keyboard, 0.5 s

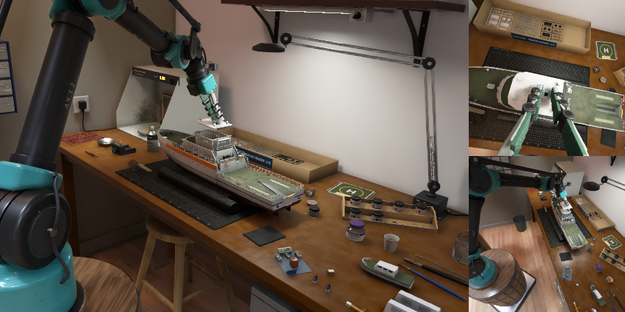R -45 326 1355, 36 87 33, 68 0 -73, 18. Camera 1280, 2 32 95, 100 -5 0

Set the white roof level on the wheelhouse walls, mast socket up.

> f29 s2 q1 x4
